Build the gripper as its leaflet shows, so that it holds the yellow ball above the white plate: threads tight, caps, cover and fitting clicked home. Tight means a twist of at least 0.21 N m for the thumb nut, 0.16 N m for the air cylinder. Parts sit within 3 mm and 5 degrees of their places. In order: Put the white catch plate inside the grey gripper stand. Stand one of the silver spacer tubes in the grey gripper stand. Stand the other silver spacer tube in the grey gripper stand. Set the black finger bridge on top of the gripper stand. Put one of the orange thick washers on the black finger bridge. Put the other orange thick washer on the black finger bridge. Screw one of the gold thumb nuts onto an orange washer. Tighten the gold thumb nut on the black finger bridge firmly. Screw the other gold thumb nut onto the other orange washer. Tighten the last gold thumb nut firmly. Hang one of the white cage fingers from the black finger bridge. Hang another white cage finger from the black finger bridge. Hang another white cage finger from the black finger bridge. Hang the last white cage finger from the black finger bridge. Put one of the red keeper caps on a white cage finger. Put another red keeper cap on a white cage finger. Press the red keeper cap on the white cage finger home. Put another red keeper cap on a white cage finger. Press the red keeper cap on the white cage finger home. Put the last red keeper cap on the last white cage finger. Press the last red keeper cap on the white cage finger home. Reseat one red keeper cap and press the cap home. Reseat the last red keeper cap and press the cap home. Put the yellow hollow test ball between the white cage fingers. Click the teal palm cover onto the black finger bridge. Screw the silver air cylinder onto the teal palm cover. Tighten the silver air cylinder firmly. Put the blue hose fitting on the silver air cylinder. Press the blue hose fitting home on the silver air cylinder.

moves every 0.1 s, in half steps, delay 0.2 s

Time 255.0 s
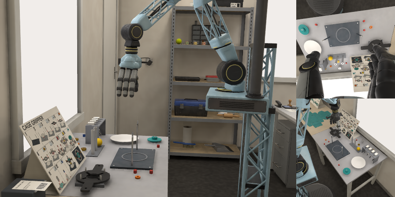C509 R482555664501600500477500403152t500408676i530590678m500590678r470590678e562421717

hold
B502500505
B506500519
B512500536
R500500497 B517501549
R500500497 B520501557
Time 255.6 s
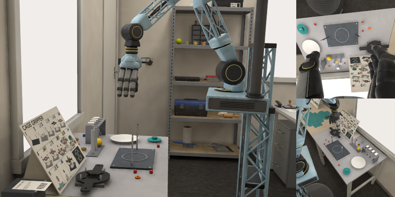C509 R482555657501600500483500402152t500408676i530590678m500590678r470590678e559421714

B520501557
R502500499 B517501551
B513501539
B507500521
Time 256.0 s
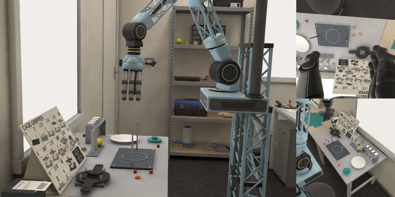C509 R487555634501600500499500400152t500408676i530590678m500590678r470590678e554421703

R498498504
hold
R500500503
hold
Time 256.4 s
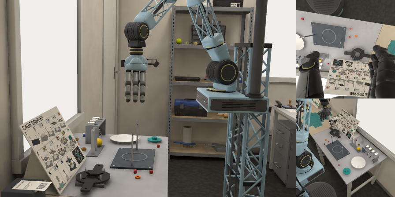C509 R489555630501600501503500400152t500408676i530590678m500590678r470590678e553421701

hold
hold
hold
hold
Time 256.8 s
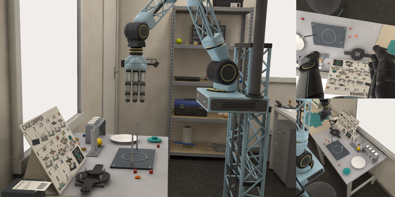C509 R488555630501600500502500400152t500408676i530590678m500590678r470590678e553421701

R500494500
R500480500e500482500
R500464500e500464500
R500452500e501454502
R501450502e504456502
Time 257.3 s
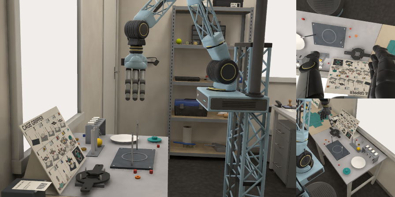C509 R488551630501600500502500400152t500408676i530590678m500590678r470590678e553417701

R501454502e503458500
R500458500e500458500
R500462500e496460498
R500472500e492462496
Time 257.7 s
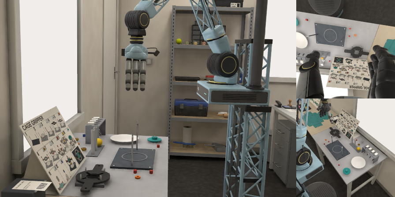C509 R489541630501600500502500400152t500408676i530590678m500590678r470590678e554408701

hold
hold
hold
hold
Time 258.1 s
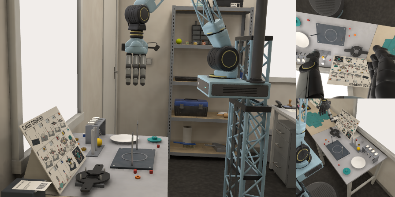C509 R489538630501600500503500400152t500408676i530590678m500590678r470590678e552403701

hold
Ri500501500m500501500r500501500
Rt500494497i500507497m500507497r500507497
Rt500484490i500516491m500516491r500516491
Rt500477483i500523485m500523485r500523485
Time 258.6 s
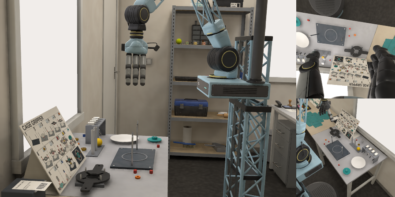C509 R488537630501600500502500400152t500407676i530592678m500592678r470592678e553403701

Rt500477482i500521485m500521485r500521485
Rt500485488
Rt500492493
hold
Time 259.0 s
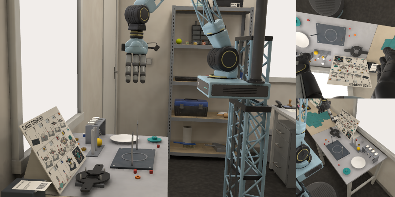C509 R489537630501600500502500400152t500383659i530616662m500616662r470616662e553403701

hold
R497498525500502500500t500503503i500497501m500497501r500497501
R490496553500506500500t500505505i500494503m500494503r500494503
R486508587500510500500t500506505i500494503m500494503r500494503
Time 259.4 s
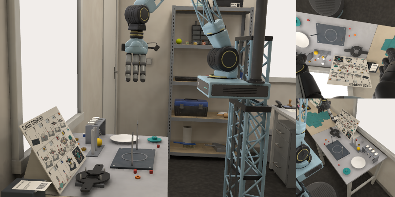C509 R488537631501600501502501400152t500381657i530617661m500617661r470617661e553402702

R482524610500512500500t500506506i500495504m500495504r500495504
R481536619500514500500t500506504i500497502m500497502r500497502
R481540619500516500500t500502501i500499501m500499501r500499501
R482544617500516500500t500502501i500499501m500498501r500498501
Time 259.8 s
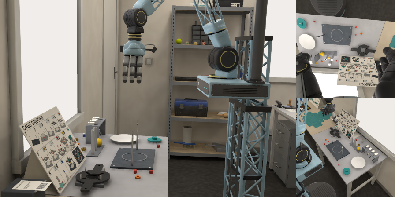C509 R485541652501600500494500400152t500388663i530610665m500610665r470610665e556400709

R481548616500518500500i500499501m500499501r500499501
R481552613500520500500
R481554613500520500500
R483556612500520500500
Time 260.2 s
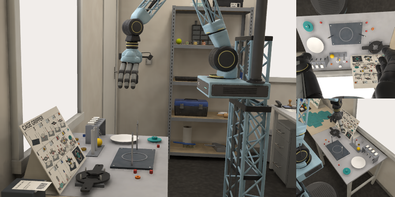C509 R481552677501600499480499402152t500389664i530609666m500609666r470609666e554401716

R482558610498520501500
R482562607500520503500
R484566606501520502500
R484568603501520502500
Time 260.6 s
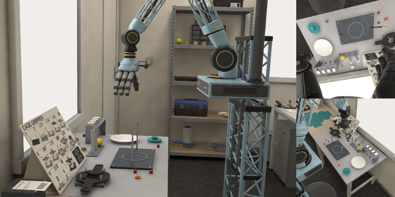C509 R477565701501600498466498406152t500390664i530609666m500609666r470609666e546404723

R483572602501520502500
R483576599501520502500
R485580595501520502500
R486584589500518503500
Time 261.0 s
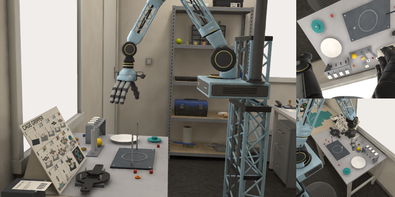C509 R474580723500600498452498412152t500390664i530609666m500609666r470609666e534412732

R485590585500518503500
R486598579501516502500
R487604568501516502500
R489610554500514503500
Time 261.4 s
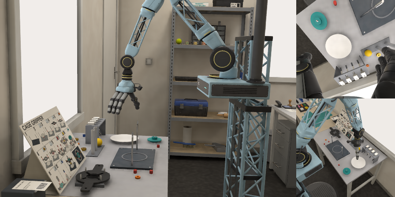C509 R471600741500600497441498419152t500390664i530609666m500609666r470609666e520425743

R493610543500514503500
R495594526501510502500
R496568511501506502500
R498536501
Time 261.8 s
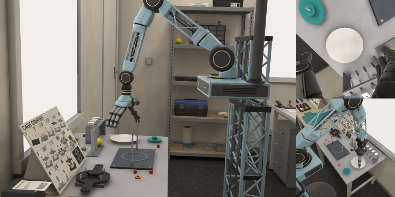C509 R469622751499600497433497426152t500390664i530609666m500609666r470609666e506442751

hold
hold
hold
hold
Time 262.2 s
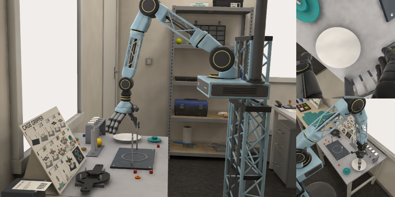C509 R469627751499600497432497426152t500390664i530609666m500609666r470609666e503446751

hold
R512488519
R524480537
R529494551
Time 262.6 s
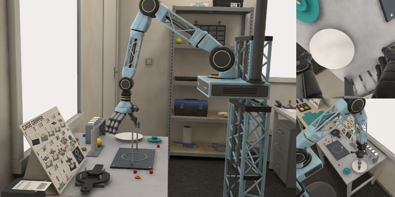C509 R470626752499600497433497426152t500390664i530609666m500609666r470609666e504445752

R528512549
R516516531
R506506511
hold
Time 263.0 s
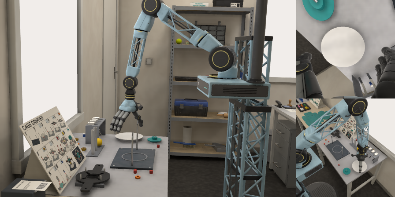C509 R475627761498600497433497426152t500390664i530609666m500609666r470609666e507445760

hold
R501514502
R503526500
R502534499
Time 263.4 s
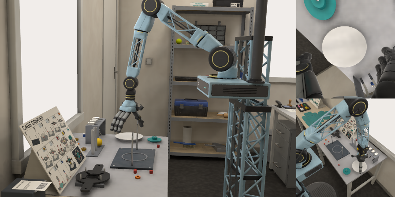C509 R475628761498600497433497426152t500390664i530609666m500609666r470609666e506446760

R499532498
R500534500
R500532500
R500526500
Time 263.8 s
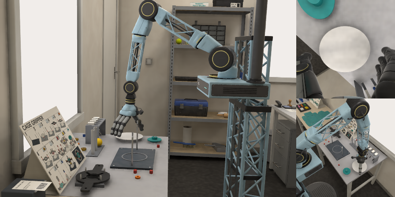C509 R476635761499600497433497426152t500390664i530609666m500609666r470609666e502452761

R500516500
hold
hold
hold
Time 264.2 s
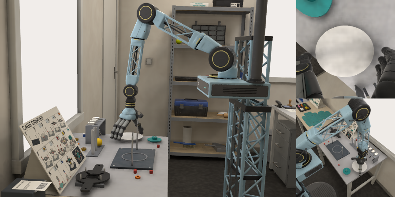C509 R475639761498600497433497426152t500390664i530609666m500609666r470609666e500456761

Rt500502502i500495503m500496503r500496503
Rt500506505i500492506m500492506r500492506
Rt500509506i500489507m500489507r500489507
Rt500511507i500489507m500489507r500489507
Rt500512508i500489507m500489507r500489507
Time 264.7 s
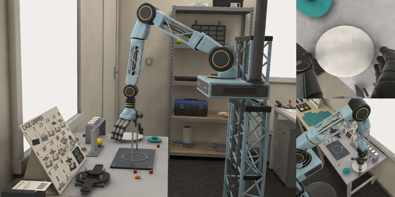C509 R476639761498600497433497426152t500394668i530602671m500602671r470602671e500456761

Rt500510506i500490505m500489505r500489505
Rt500510504i500490503
Rt500501501i500496501m500501500
R500502500t500501500m500501500
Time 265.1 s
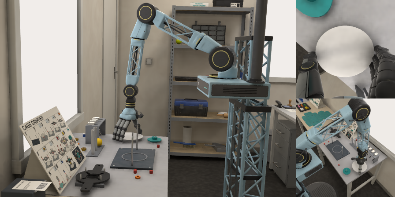C509 R476639761499600497433497426152t500403673i530589678m500592677r470589678e500455761

Rt500504502i500498501m500498501r500498501
Rt500508503i500496501m500496501r500497501
Rt500507503
Rt500508504i500495502m500496502r500496501
Rt500509505i500494502m500495503r500495501
hold
R500490500t500509504
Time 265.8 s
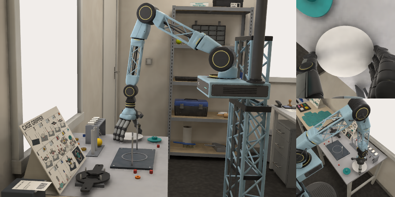C509 R476639761499600498433497426152t500403674i530588678m500592677r470586679e500455760

R500472500
R497440490
R490406475
R484394449
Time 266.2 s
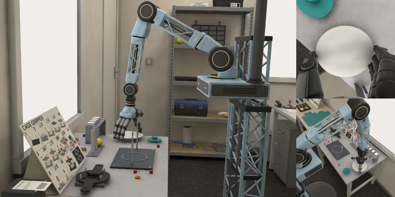C509 R475632761498600497433497426152t500403674i530588678m500592678r470586678e503450760

R476404423
R471426404
R468442390e513460406
R468456383
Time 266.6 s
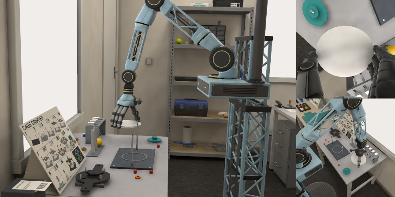C509 R471612746498600497432497426152t500403674i530588678m500592678r470586678e511434747

R471468378
R475480376
R479488375
R485498373
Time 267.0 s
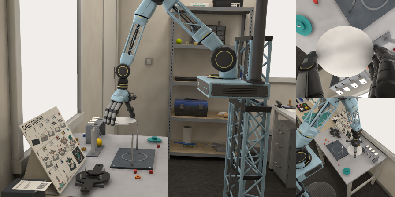C509 R465605721499600498432497426152t500403674i530588678m500592678r470586678e512429726

R493506374
R502518375
R513528379498500501500
R532542387i500494501m500496501
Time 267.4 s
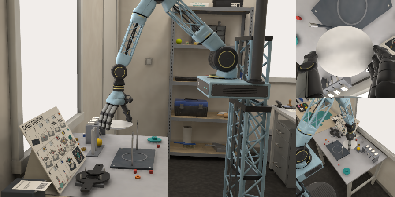C509 R463606694499600498432498426152t500403674i530588678m500592678r470586678e511432707

R551554400
R570564423
R586570451
R584562475
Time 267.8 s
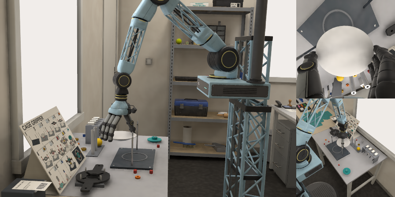C509 R473618672499600498432497426152t500403674i530587677m500592677r470586678e510439689

R571548493
R546530500
R521512501
hold
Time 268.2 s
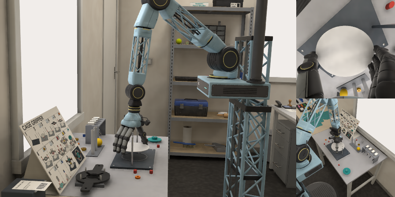C509 R487629669498600498432497427152t500403674i530587677m500592677r470586678e508445681

hold
hold
R499512498502500499500
R500526497503500498500
R500532497
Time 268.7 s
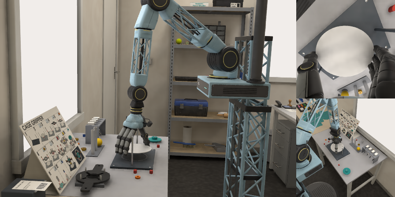C509 R488629669498600497432497426152t500403674i530587677m500592677r470586678e508446680

R500528500501500502500
R501520502i500493503m500497502
R502512499
R500506500
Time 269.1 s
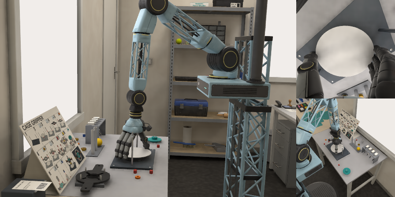C509 R488635669499600499432498426152t500403674i530587677m500592677r470586678e506452677

hold
R500504500
hold
Rt500506503i500495502m500497501r500497501
Rt500502501i500498500m500499500r500499500
Rt500499500i500501500m500501500r500501500
Rm500501500
Rt500500499i500501500m500501499r500501500
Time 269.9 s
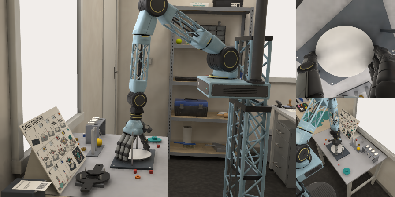C509 R488636668498600499432498426152t500401673i530589677m500594677r470587678e505452677

Rt500500499i500501500m500501499r500501500
Rt500498498i500503500m500503498r500503500
R500500500t500495497i500508497m500506497r500508497
Rt500492494i500510494m500508495r500512494
Rt500490493i500511492m500509493r500513492
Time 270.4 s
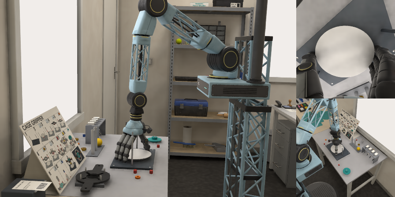C509 R488637668498600499432498426152t500400671i530592677m500596676r470590678e505452676

Rt500494495i500509493r500510493
Rt500498499i500506497r500506496
Ri500503499
hold
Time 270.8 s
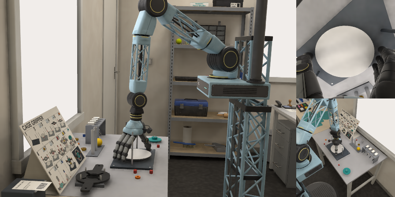C509 R488637668498600499432498426152t500392665i530604669m500605669r470603670e505452676

R500498500
hold
hold
hold
R500498500
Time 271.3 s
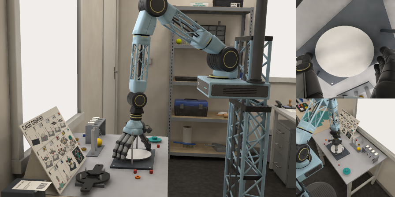C509 R488636668498600499432498426152t500392666i530606669m500606668r470605669e505452677

hold
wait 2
R501496502
R501484502
R500470500
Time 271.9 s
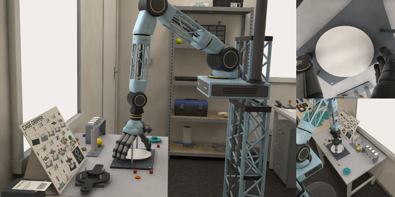C509 R488636668498600499432498426152t500392666i530606669m500606668r470605669e506452677

R500458500
R501456502
R500470500
hold
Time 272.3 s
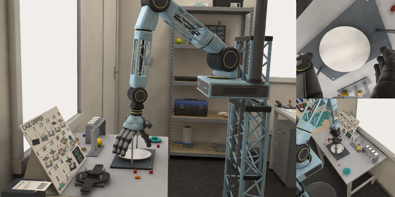C509 R488628669498600499432498426152t500392666i530606669m500606668r470605669e510445679

hold
R500500500
Rm500499500
Rt500502502i500503498m500497502r500504498
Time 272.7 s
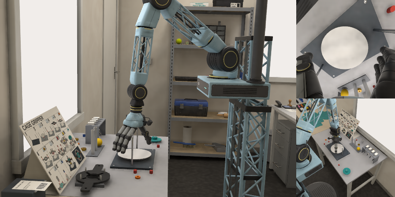C509 R488627668498600499432498426152t500392666i530606669m500606668r470605669e511443679

Rt500507505i500509495m500493505r500507496
Rt500512508i500510494m500489508r500512494
Rt500513508i500512493m500488508r500515491
hold
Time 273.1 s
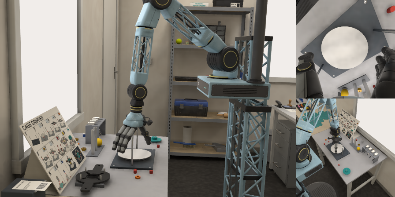C509 R488627668498600499432498426152t500397670i530613665m500600673r470613665e511443679

Rt500506503m500495503r500506495
Ri500504497
hold
R498496501t500502500m500497500
R497482502500502500500t500505500i500501499m500494500
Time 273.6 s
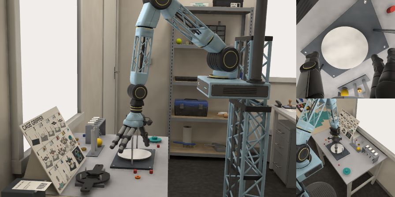C509 R488627668498600499432498426152t500407676i530623658m500591678r470623659e511443679

R495464504500504500500t500508500m500492500
R485442509500506500500t500510500m500491500
R468430517500508497500t500510499m500490499
R453432524500510497500t500509499m500490499
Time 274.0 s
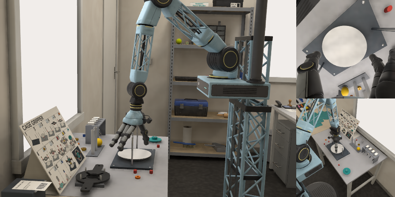C509 R487621669498600499431498428145t500414676i530624657m500583679r470622659e514437681

R442442530500512497500t500507500m500490500
R435452530500514500500t500506500m500490500
R430460534500514500500t500506500m500489500
R427468536502514499500t500507500m500489500e494498522
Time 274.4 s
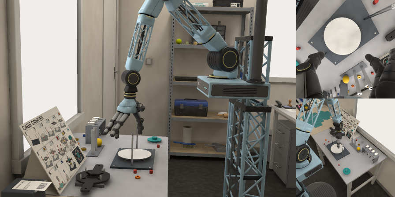C509 R476608674499600499425499433122t500425676i530625657m500570678r470622659e518430690

R423472537502514499500t500508500m500489500e489504519
R421478536500514500500t500508500m500489500e483510521
R421484538500514500500t500509500m500489500e479516522
R421492538500512500500t500509499m500489495e473524521
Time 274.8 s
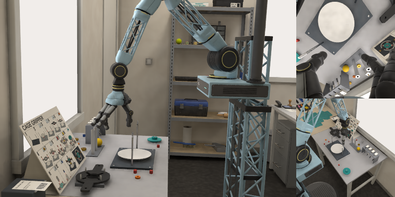C509 R461601682500600500419500442100t500432676i530625657m500556678r470622659e515430695

R421498538500512500500t500509500m500488490e469528519
R423508537500512500500t500509500m500489486
R429520535500510500500t500509500m500490487
R447528526500508500500t500509498m500491492
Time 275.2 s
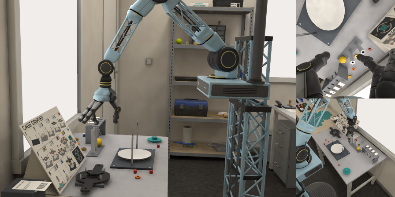C509 R444599690501600500414500450075t500442676i530625657m500540671r470622659e509436700

R468530514t500510493m500497497
R489520506t500511488m500497499
Rt500511485m500497500
R500500500t500510488
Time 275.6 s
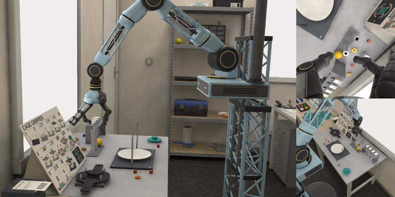C509 R434605695501600500411501454054t500454672i530625657m500531660r470622659e503443701

Rt500508494m500499500
Rt500501503i500497502m500492497r500501499
Rt500494505i500500501m500499500r500502498
Rt500497499i500501499m500501500
